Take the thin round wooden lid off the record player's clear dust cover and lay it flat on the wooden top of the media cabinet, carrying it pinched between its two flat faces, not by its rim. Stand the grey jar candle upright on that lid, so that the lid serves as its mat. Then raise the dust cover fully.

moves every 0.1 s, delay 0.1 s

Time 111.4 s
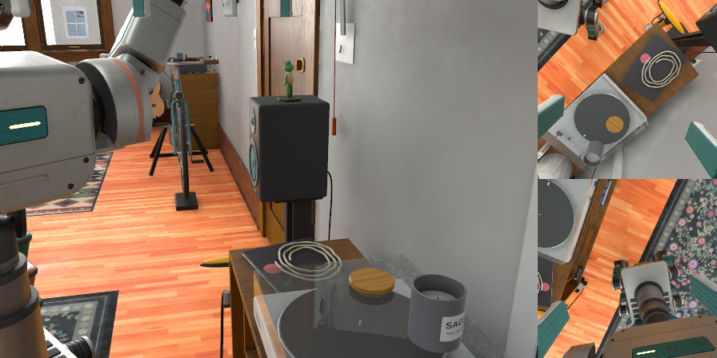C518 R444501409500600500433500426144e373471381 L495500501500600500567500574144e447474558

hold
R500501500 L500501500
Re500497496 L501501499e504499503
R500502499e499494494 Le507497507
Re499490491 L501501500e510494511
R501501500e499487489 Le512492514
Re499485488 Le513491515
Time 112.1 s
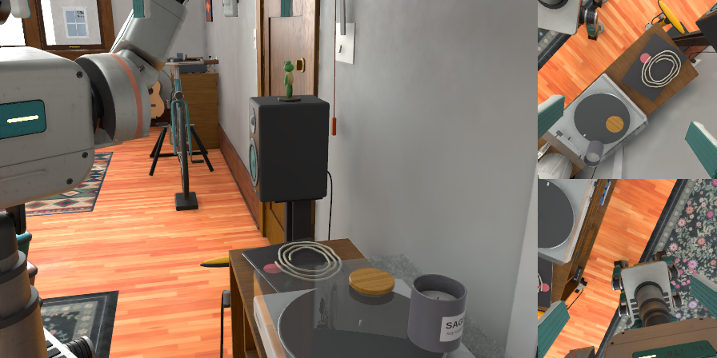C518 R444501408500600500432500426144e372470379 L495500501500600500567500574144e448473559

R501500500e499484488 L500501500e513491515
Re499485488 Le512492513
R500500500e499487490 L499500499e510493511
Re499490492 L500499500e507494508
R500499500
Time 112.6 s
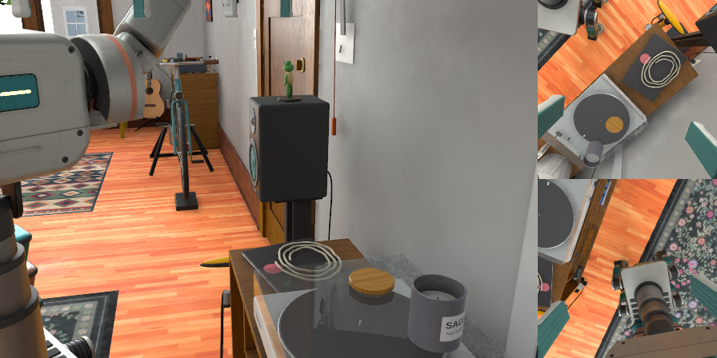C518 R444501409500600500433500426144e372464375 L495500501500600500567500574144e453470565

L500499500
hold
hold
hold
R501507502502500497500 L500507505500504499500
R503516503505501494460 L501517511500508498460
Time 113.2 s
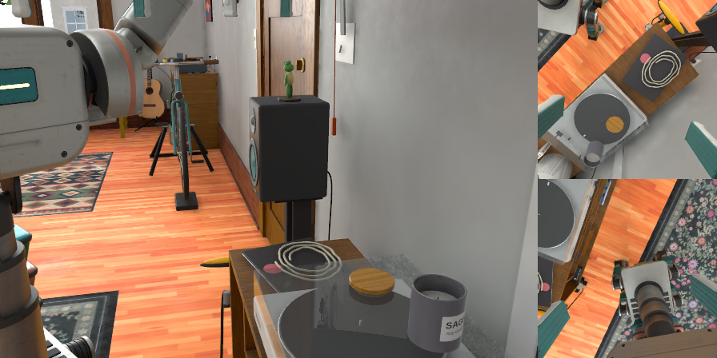C518 R444501409500600500433500426144e372462374 L495500501500600500568500574144e454469566

R505529506509501489460 L502531519501515497460
R507538509513502485460 L503541525501520495460
R508544511516502482460 L504549530501524494460
R509547512518502480460 L503553532502526494460
R509548513519502479460 L504555532503526494460
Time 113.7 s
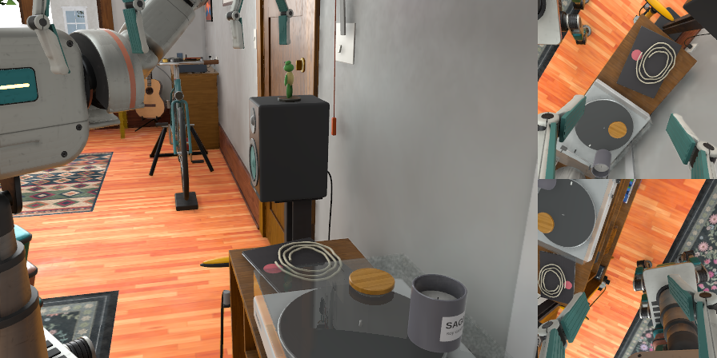C518 R446513411516598513433520429093e371471358 L496513509505600500582496557099e454479575

R509549513520502479463 L505556530504527494460
R509549513520502480500 L507558526504527494467
R509549513520502480500 L508559523504527493500
R509549513519502480500 L511561517505526493500
R508548513519501480500 L513561512505526494500
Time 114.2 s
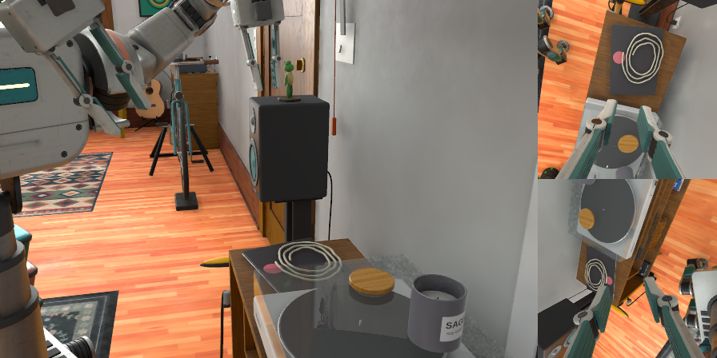C518 R450532416542584535441554440045e368495335 L499535520514599500596487525030e451497588

R508548512519501480500 L515562505506526494500
R508548512520501480500 L517561499506526494500e499521508
R508549512520501480500e480591481 L518561494506527493500e505518504
R507549513520501480500e477595488 L520560489506527493500e511516500
R507548512519501480500e475599497 L521559486507526493500
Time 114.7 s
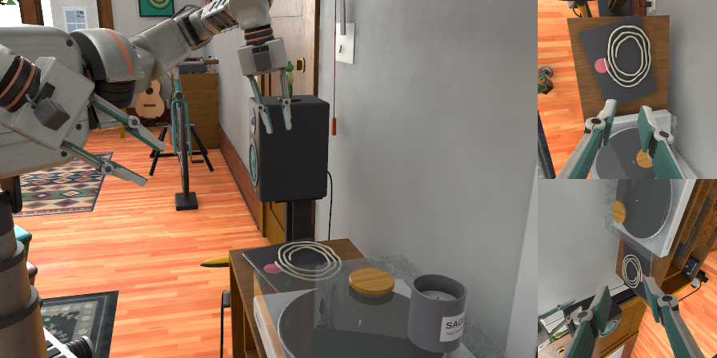C518 R454551420562559552458580458045e362525323 L505559521522598501597478490030e448507592

R507548512519501480500 L522557483507526493500
R507548512519500481500 L524555479508526494500
R507549512519500481500 L527552475508526494500
R508549511519500481500 L529548470508525494500
R508552511519501481500 L532543465509525493500
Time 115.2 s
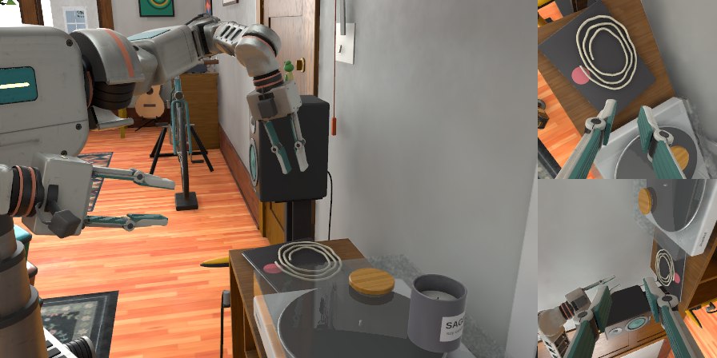C518 R457567424572531562478595478045e351562324 L513578515529596502587474459030e457511589

R509558513516501483500 L534537460509525493500
R511565515513501486500 L536530456509525493500
R514570517 L537524453510525493500
R517573518 L537519451510525494500
R518572519 L537516449511524494500
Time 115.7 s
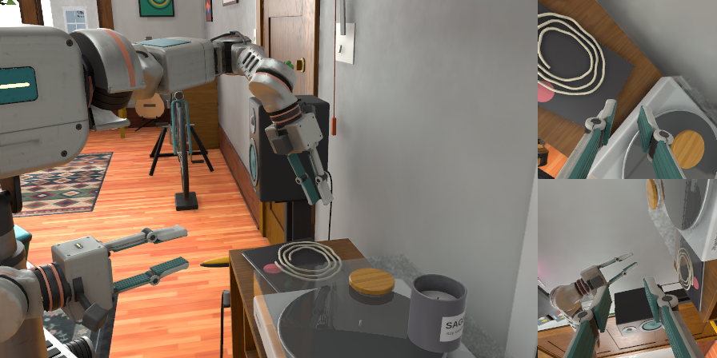C518 R461593430576502565499600499045e344587336 L527593498539592502564475427030e476523578

R518570519 L538514448511524494500
R516560516 L538512447512524493500e535544452
R513547512 L538511447512524493500e531538449
R508529507 L537510447513524493500e529526448
L537511447513523493500e527514448
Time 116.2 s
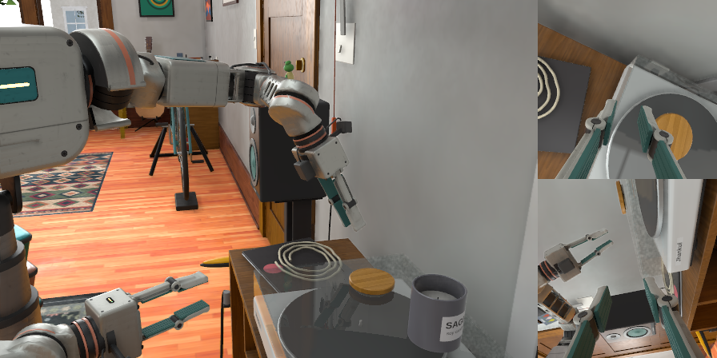C518 R468616436576500565500600500045e351593346 L542598478546589502535484408030e491541561

L539511446513522493500e526504446
L540511445512520494500e524498445
R500501501500500500500 L536509451509516495500e519498451
L529507461506511496500e514499460
L518504476
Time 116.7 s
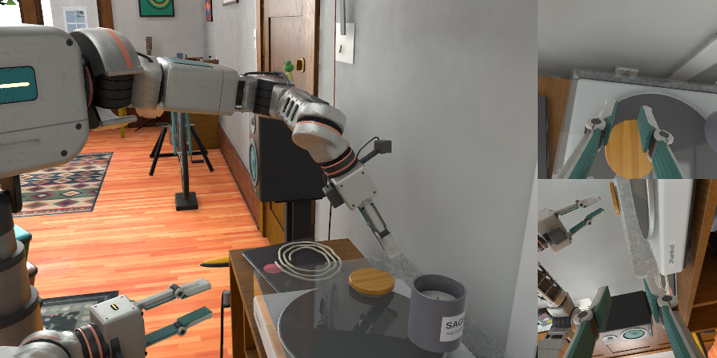C518 R468619437576500565500600500045e352594348 L556603458553585503509498400030e501545540

L509502488
hold
hold
hold
hold
L500500500
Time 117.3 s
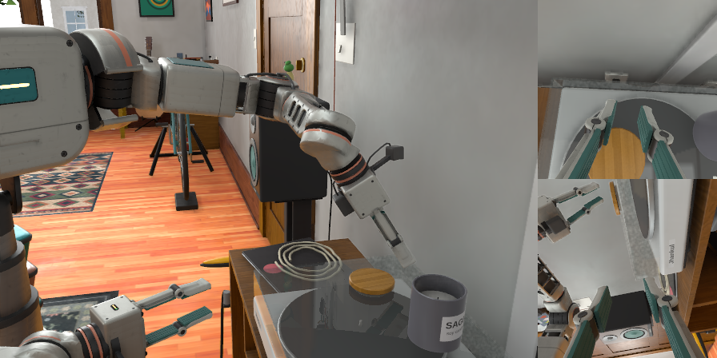C518 R468619437576500565500600500045e352594348 L560603454554584503505500400030e503545534

hold
R500499500 L500499500
Re497506500 Le501502500
R500498499e497511498 L500498500e502505501
Re496518496 Le503509501
Re497523494 Le504512501
Re498527493 Le505515501
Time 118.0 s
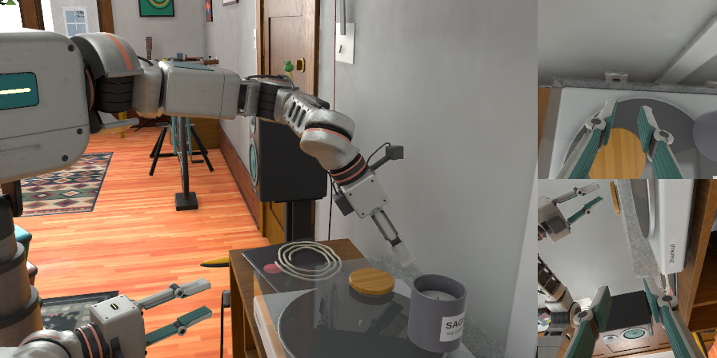C518 R468618437576501565500600500045e352597347 L560603454554584503505500400030e503546534

Re498530493 Le506517501
Re498532494 Le506517501
Re499532495 Le507517500
R500500500e499529497 L500501500e506515500
Re500525498 L500502500e505513500
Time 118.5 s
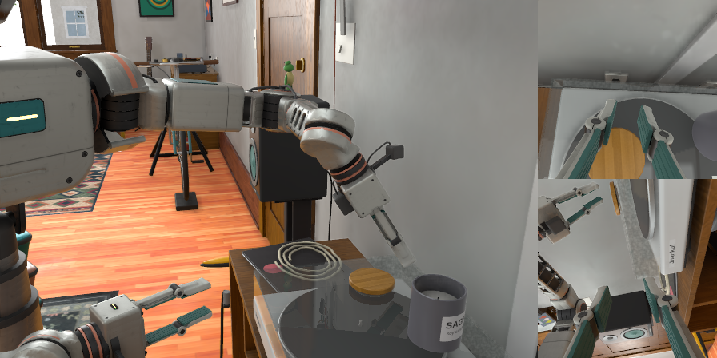C518 R468618437576501565500600500045e351608345 L560603454554584502505499400030e506552534

R500501500 L501502500e504508499
Le502505499
hold
L500500500
hold
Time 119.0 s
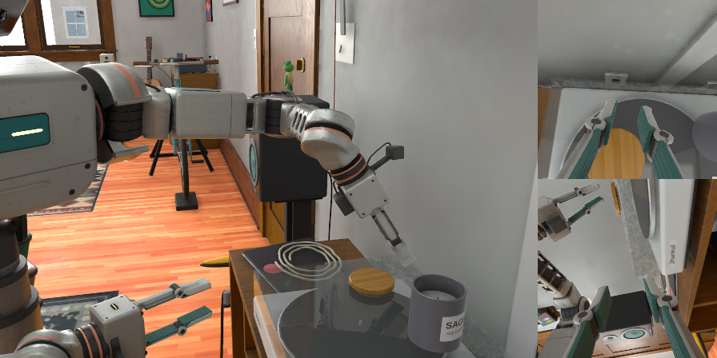C518 R468618437576500565500600499045e351614344 L560603454554584503505499400030e507555535

hold
hold
hold
L500509500
L500518501
L500528501501501501500
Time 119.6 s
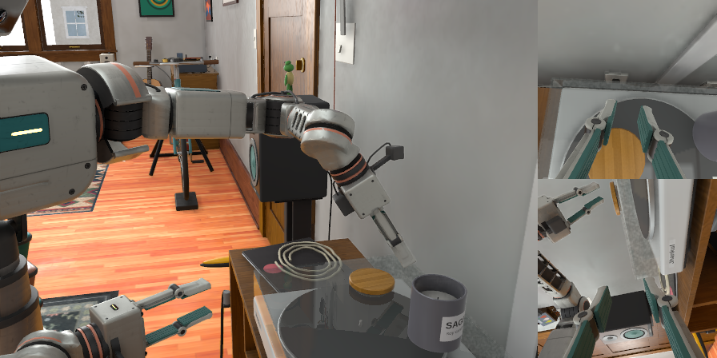C518 R468618437576500565500600500045e351614344 L560604454554584503505500400030e507555534

L499533501
L494527501e499505502
L486518500e499501504
L474507499e500492504
L464502499e500488504
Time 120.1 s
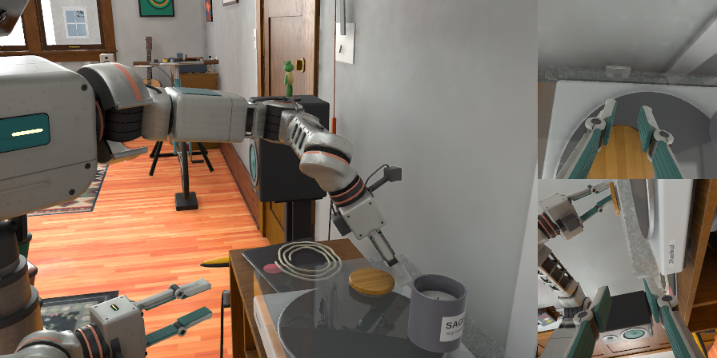C518 R468619437576500565500600500045e351614344 L558614454554584503505501400030e506558535

L455501498e501484502
L450500498e502482499
L447500498e502482498
L445500498e503481494
L445500498e504480490
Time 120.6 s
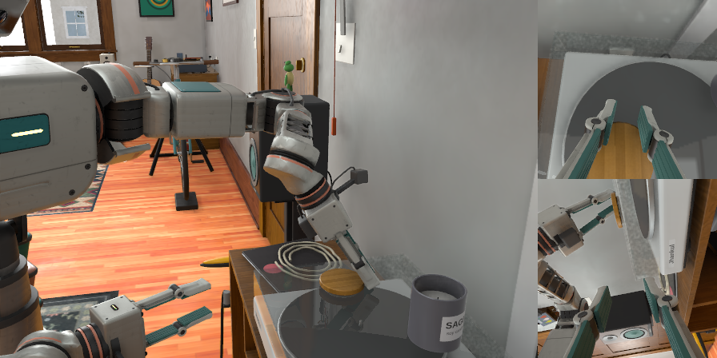C518 R468619437576500565500600500045e351615344 L542614453554584503504500400030e507553536

L445500498e505480486
L446500498e505481482
L447500498e506482480
L453500499e505484479
L461500499e505487481
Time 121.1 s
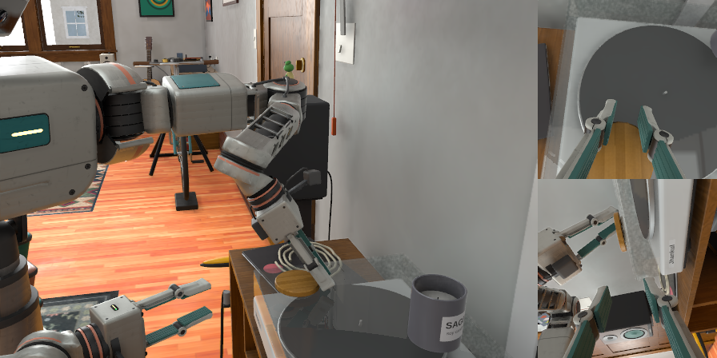C518 R468618437576500565500600500045e351614344 L521614452554584502504500400030e509546531

L470500499e503491482
L476500500e503493487
L484500500
hold
hold
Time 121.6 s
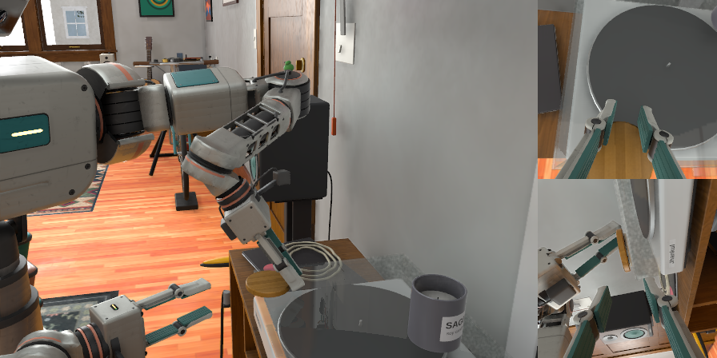C518 R468619437576500565500600500045e351615344 L509614452554584503504500400030e510542524

hold
hold
hold
L502491500e499491502
L505482499500499500540e498483501
L515471492499496502540e498479502
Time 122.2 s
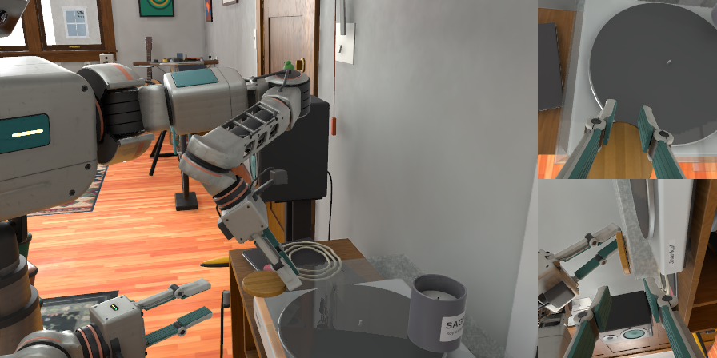C518 R468619437576500565500600500045e351615344 L509613452554584503505501400030e510541524

R501500501 L526467483498492504540e498480495
R507501505 L538469472497488506540
R515501510 L545474463497486507540
R525502517 L549478458497485507540
R534503522 L550480456497484507537
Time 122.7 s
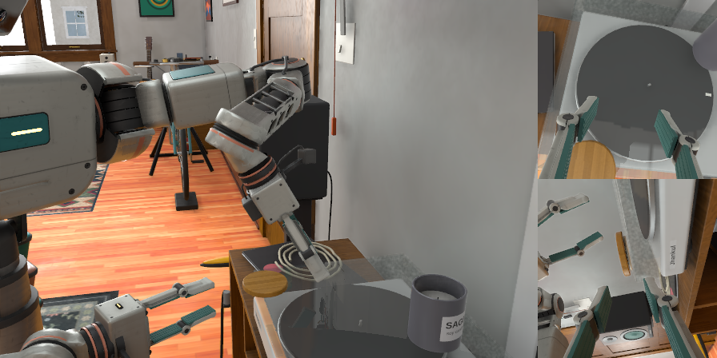C518 R470619439576500565500600500045e352614345 L520602444548587507517499401086e510534521

R538502524 L551479455497484507500
R537501523500501500500 L550478456497484506500
R531500520 L551477455498484506500
R525500517 L551479455498484506500
R519500514 L551484455499485505500
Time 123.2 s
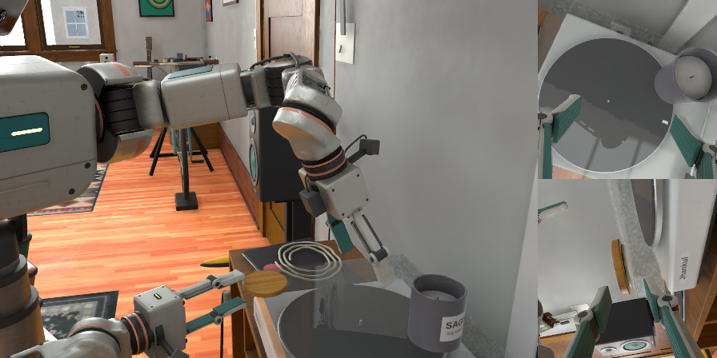C518 R484619447576500565500600500045e365614354 L540594427537592514538499407112e511532504

R515500512500500500460 L549490457499486504500
R510501508500500500460 L541497464499489503500
R505500504500500500460 L531502473499492501500
L519504484
R500499501
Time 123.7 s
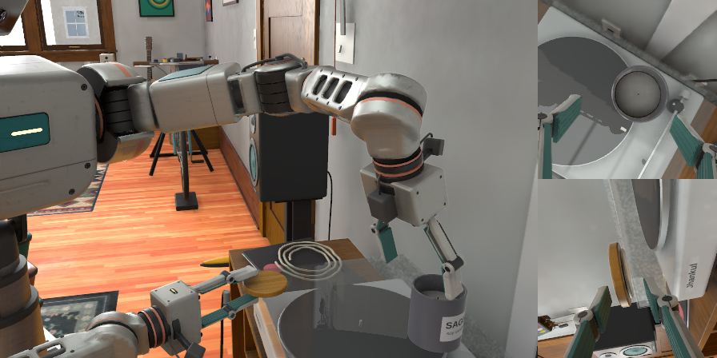C518 R488620451577500564500600500045e371613358 L555591413528594519552501414112e507531480

hold
R500500501500500500460 L502501499
hold
R500501500
hold
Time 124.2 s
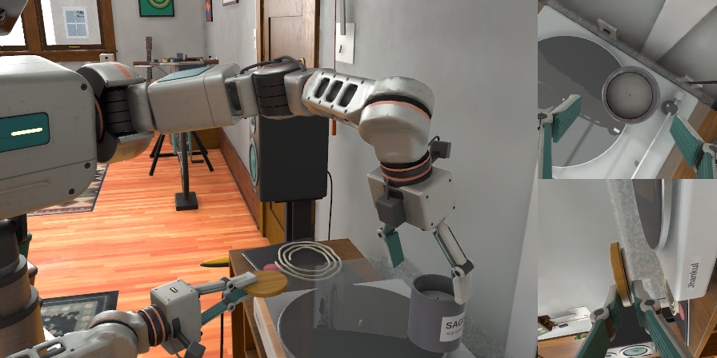C518 R488619451577500564500600500015e371614359 L557592411529594518553500415112e506532477

hold
R500492500
R500484502
R499479515500499500500
R497480531500498500500 L500499500
R495486548500496500500
R494492558501496500500
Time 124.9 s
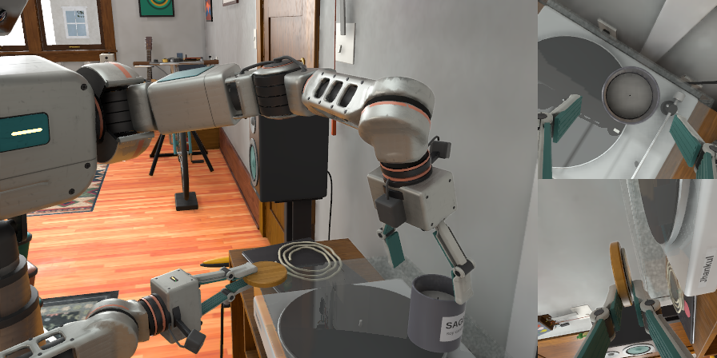C518 R488615454576500565500600500015e371614361 L557592411529594518553500415112e506532477

R493496564500495500500
R493501566500495500500e508516551
R492509561500495500500e507511544
R491522551500495500500
R490536531500496500500
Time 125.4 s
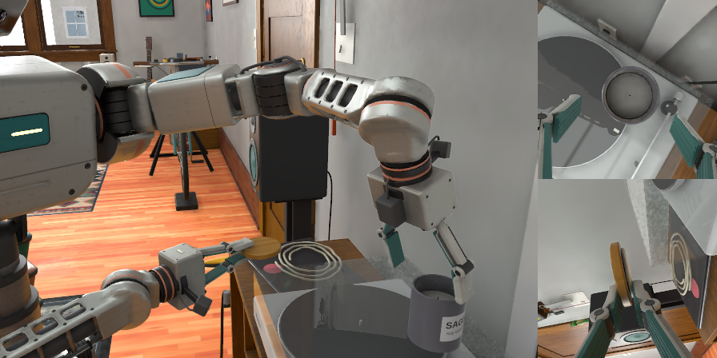C518 R486613475572500569500600500015e374620378 L557591411529594518553500415112e506532477

R490548513500497500500
R491556499500497500500
R492560492500497500500
R492560489
R493557489500497500500
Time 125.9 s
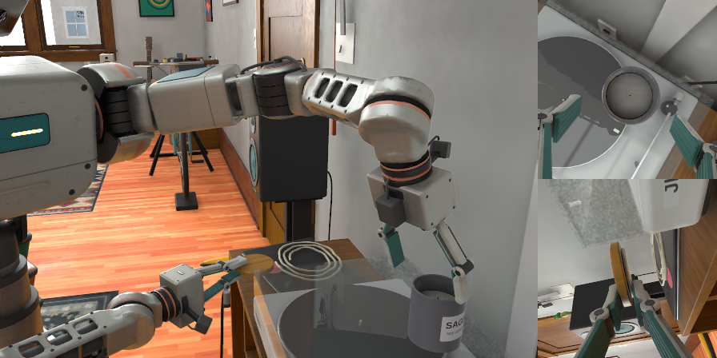C518 R482630484569499573500600501015e377618379 L557592411529594518553500415112e506532477

R495548491
R498537494
R500523497
R500512498499500500500
hold
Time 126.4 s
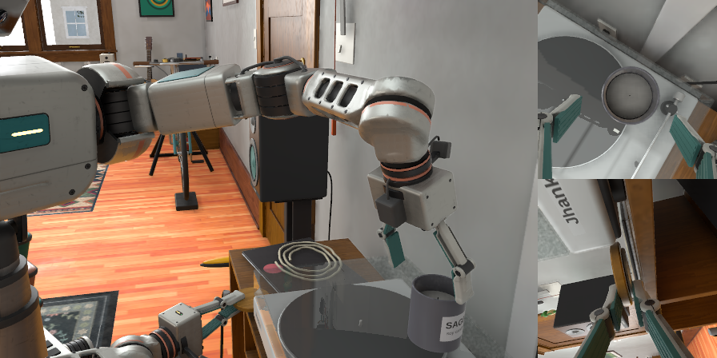C518 R480648481567499574500600501015e381615379 L557592411529594518553500415112e506532477

hold
hold
hold
R501503501
R502506501500500500523
hold
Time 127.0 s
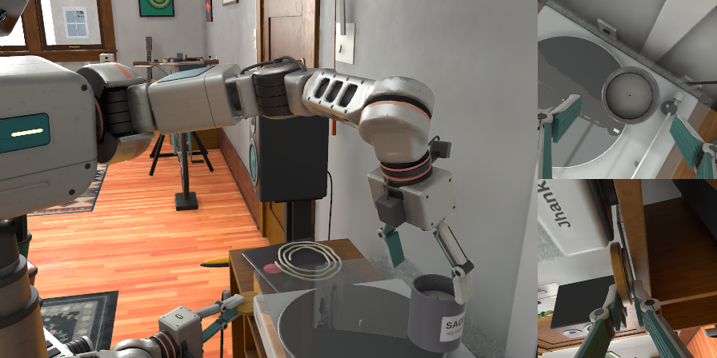C518 R480649481567500574500600500015e381615379 L557592411529594518553500415112e506532477

hold
hold
R499501500
R492500499
R484499497
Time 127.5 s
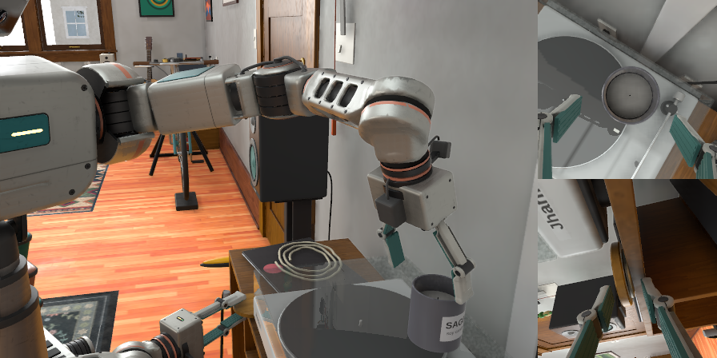C518 R481651481567500574500600500038e381615380 L557592411529594518553500415112e506532477

R476495495
R474489494 L501502500
R482481496 L505510502
R493476498 L509519505
R505480501 L514530509
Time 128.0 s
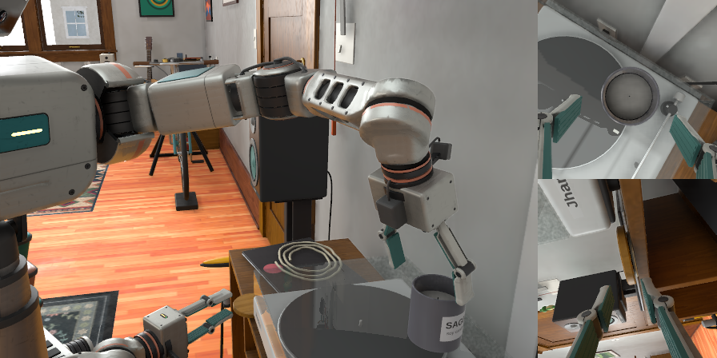C518 R473647480567500574500600500038e374619374 L558593411529594518553500415112e506533477

R512489502 L517535511
R517495503 L516533510
R518499503 L512527508500501500460
R518500504 L508518505500500500460
R516501504 L504509503500500500460
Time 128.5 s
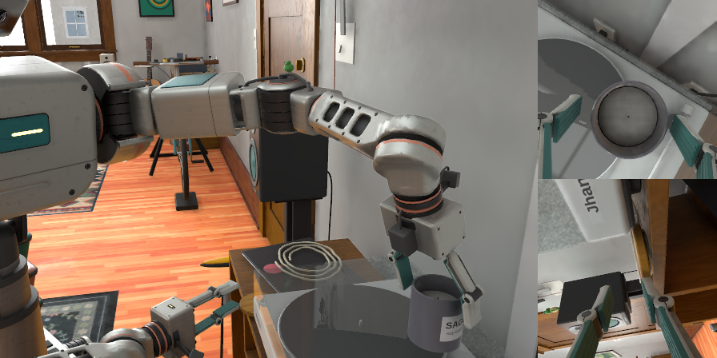C518 R478643480567500574500600500038e377617374 L563604415529594519553501415112e507539478

R513500503 L502504501
L501501500500500500460
L500501500500500500490
L500501500500500500490
L500501500500500500490
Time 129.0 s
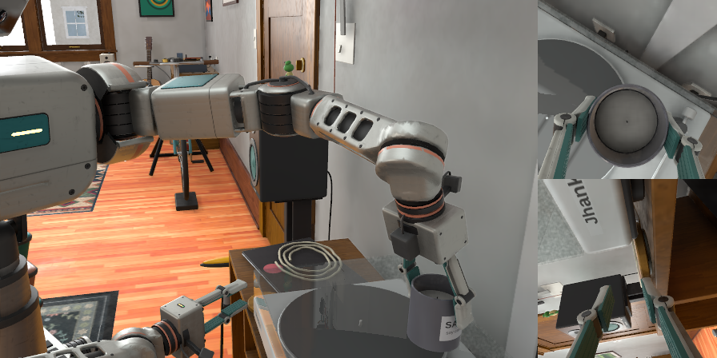C518 R482643481567500574500600500038e382614377 L564606415529594519553501415079e508541478

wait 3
R490498495 L496493504
R479495490 L492485509
R463491482 L482480521500495500500
R450486477 L471478531500489500500
R441485473 L462484542500483501500
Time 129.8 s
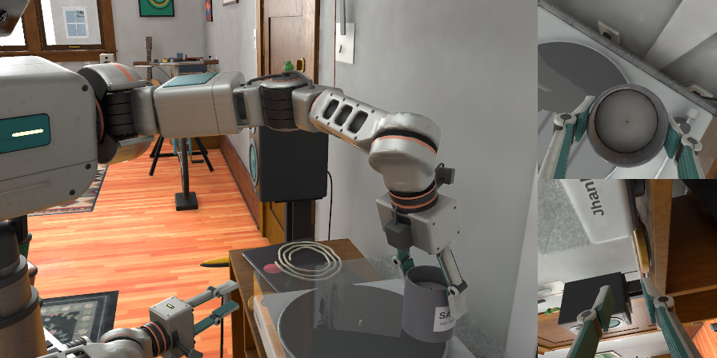C518 R475642478567500574500600500038e377617373 L561602418529594519555500416079e508539482

R439484472 L456492548500479501500
R446486475 L454496552500476501500
R457488481 L452498553501474501500
R473492488 L452498553501474501500
L453499552501474501500
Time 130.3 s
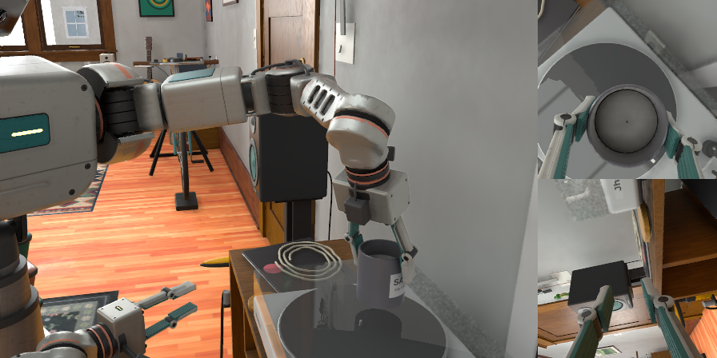C518 R456637469567500574500600500038e354624360 L547599435523594525573499432079e511535500

L453500552501474501500
L453499551501474501500
L453499551501473501500e495499543
L453499551501473501500e493498545
R499500500 L453499551501473501500
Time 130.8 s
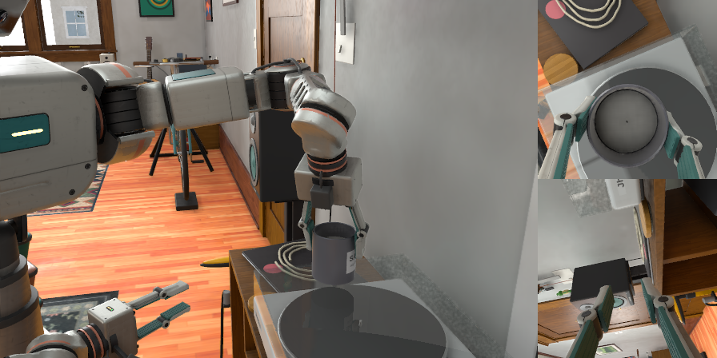C518 R453636467567500574500600500038e351624358 L527599456513594532593500463079e511536517

L453499551501474501500
L453499551501474501500
R500500500 L452499552501474501500
L451499553501474501500
L452503551501475501500
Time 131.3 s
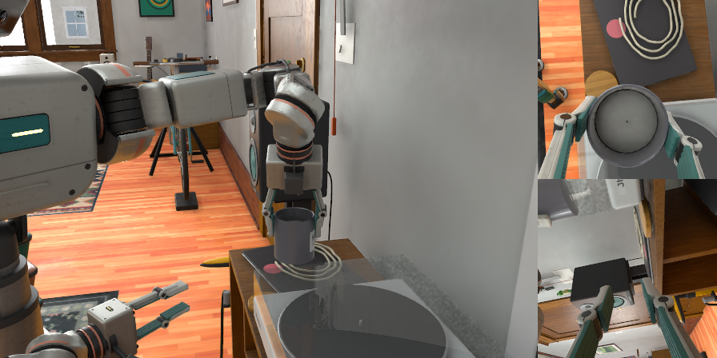C518 R453636467567500574500600500038e351624358 L511599473502594534600500493079e506538536

L461518540501479501500
L472536526501484501500
L484552511
L492558501
L497553496499498500500
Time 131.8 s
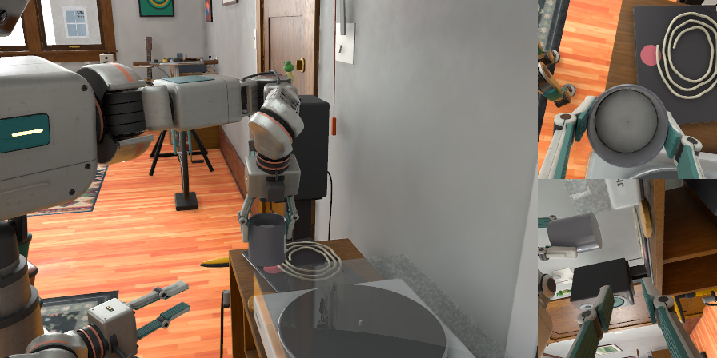C518 R453636468567500574500600500038e351624358 L497610488492594534598501520079e501545549

L499542494
L500527496
hold
hold
L500501500500500500500
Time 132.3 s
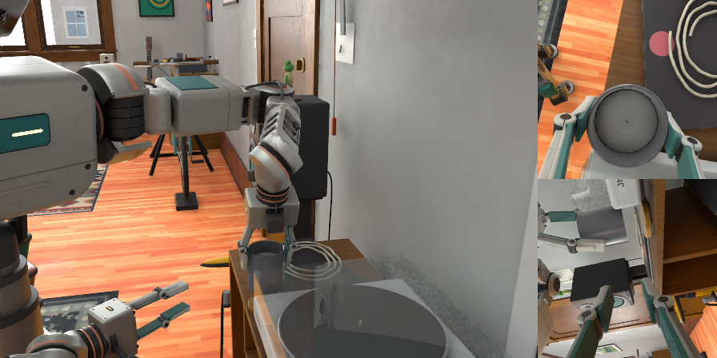C518 R453636468567500574500600500038e351624358 L497624486492594534598501521079e502550548

hold
hold
L501507499
L501515498
L501521497
L500522498
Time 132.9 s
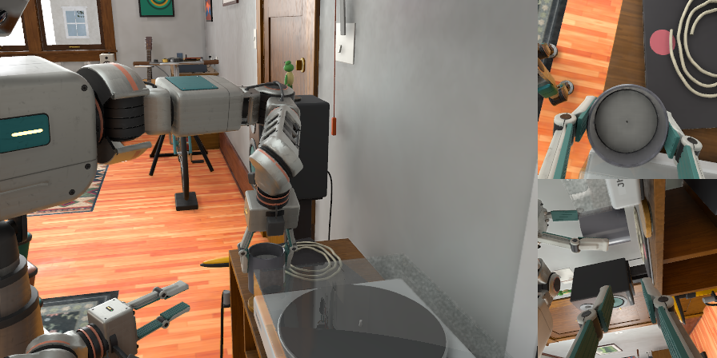C518 R453636468567500574500600500038e351624358 L497626486492594534598501521079e502551547

L500518498
L500514500500500500525
L500509500
hold
hold
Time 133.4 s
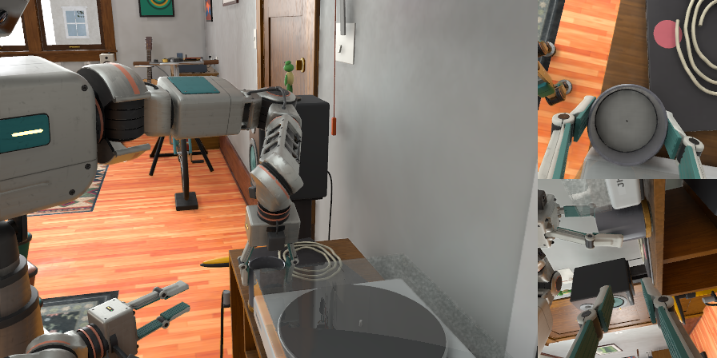C518 R453636468567500574500600500038e351624358 L497633486492594534598501521090e502553546

hold
hold
hold
L500489500
L500478500500501500500
L500463497499504499500
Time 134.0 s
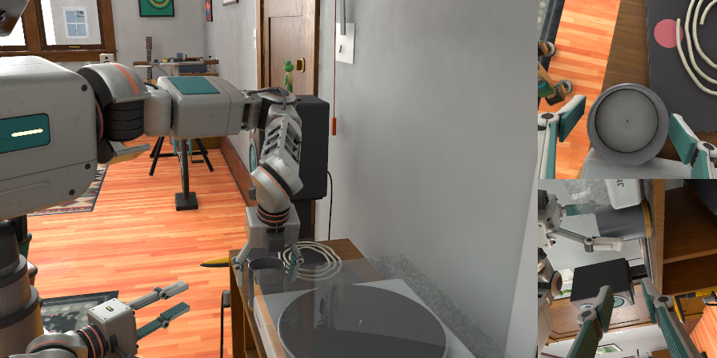C518 R453636468567500574500600500038e351624358 L497633486492594534598501521104e502554546

L498454495499509498500
L497453490499515497500
L495457485499520496500
L493464478499523495500
L491469472500525495504
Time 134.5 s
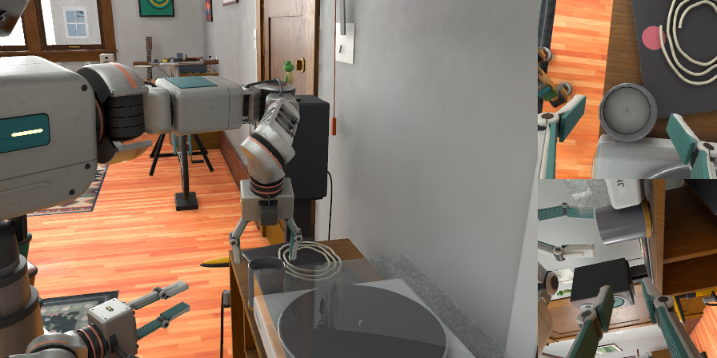C518 R453636468567500574500600500038e351624358 L497617483499595533600498508104e503548546

L490475467501526495500e515481459
L489480464501526495500
L490486461502525495500
L491490459502525495500
L493495457503525494500
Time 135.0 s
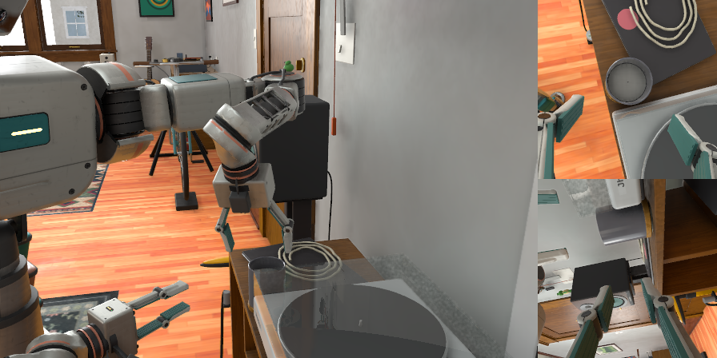C518 R453636468567500574500600500038e351624358 L493608471516594531596491475108e508542531

L494498456503525494500e507479441
L495501456504525494500e504478441
L496504456505525494500
L497505456506525493500
L498507456506525493500e494482441
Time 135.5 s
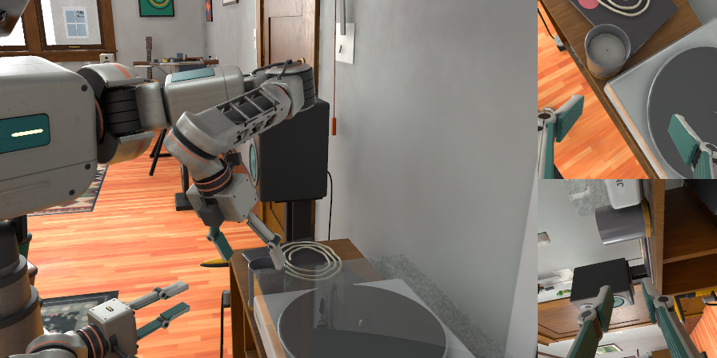C518 R453636468567500574500600500038e351624358 L491607454533590527582487444108e511535509

L498509457507524493500e490481440
L499509456508524493500e488482442
L499510457509523493500e485486442
L499510457509523493500
L499512457509523492500
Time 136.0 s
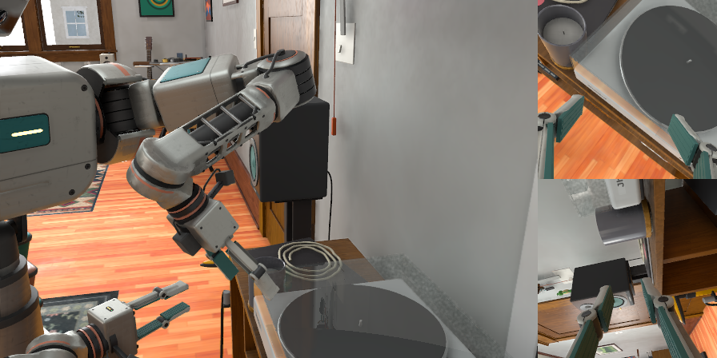C518 R453636468567500574500600500038e351624358 L490610438549584523559488420108e508528485

L499513458510523492500
L500516458511522492500
L501519460511521492500
L501521466509517493500
L501521473507513495500
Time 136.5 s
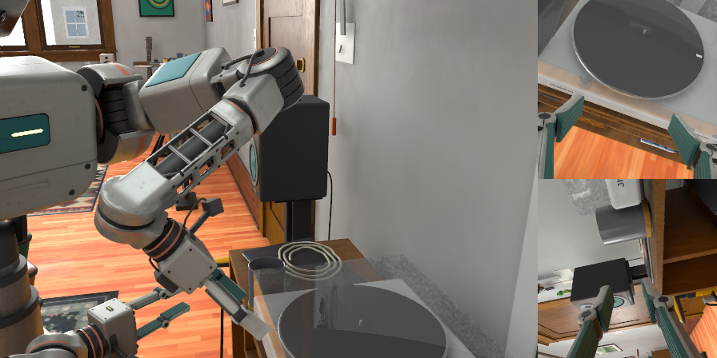C518 R453636468567500574500600500038e351624358 L490615422564575518532496405108e500527464

L501516482504508497500
hold
hold
hold
hold
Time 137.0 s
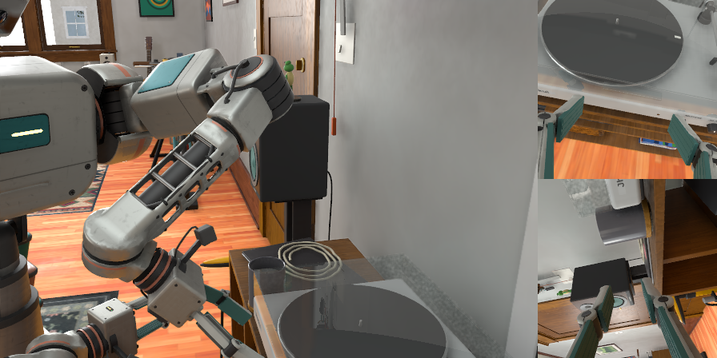C518 R453636468567500574500600500038e351624358 L490621415569571515521501402108e495530456

L506502501
L511503503
L516504504
L517504504
L513503503
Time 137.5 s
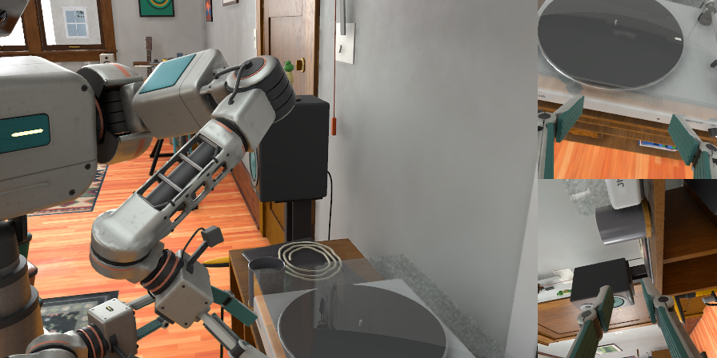C518 R453636468567500574500600500038e351624358 L494622415569571515520500402108e496530457

hold
hold
L502500500500500500460
L501500500500500500460
L501500500500500500460
